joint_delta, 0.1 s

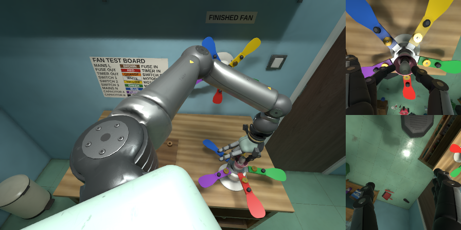R joints -37 144 47 102 -75 38 54, 522 -270 459, 0 0 -100, 0 100 0, 126, tips 0 -75 145, 23 74 147, 0 74 147, -23 74 147. L joints 98 42 -116 95 -71 4 -69, 536 272 183, -3 3 -100, 85 -53 -3, 34, tips 0 27 145, 23 -99 132, 0 -25 146, -23 -101 131. Torso joints 877. Base. Head 64 42. Camera 93 75 789, 32 66 -67, 90 -44 0

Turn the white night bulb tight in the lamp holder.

R499500500500500500500500 L473512542488480498759501i500497498m500500500r500499499 B500500500
